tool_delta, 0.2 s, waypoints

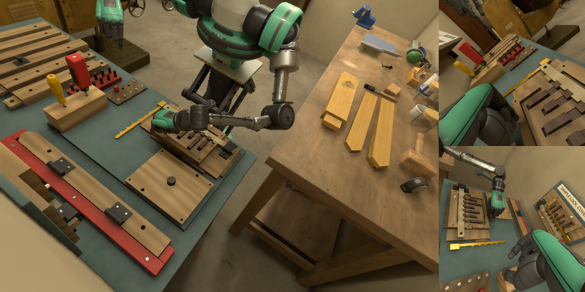R -246 445 749, 1 100 0, 29 -1 -96, 9, tips 15 30 124, 16 64 126, 6 43 74, -10 40 66, -22 39 59. L -64 636 546, -13 99 7, 82 15 -55, 0, tips 21 -44 80, 18 -45 123, 6 -43 74, -10 -40 66, -23 -39 60. Base. Camera 1515, 16 77 62, 98 -21 0

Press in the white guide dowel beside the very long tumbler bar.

R499501500500500500501t501500500i500500500m500500500r500500500l500500500 L500503508499500500500t500499500i499497501m500500501r499500501l500500500 B500500500
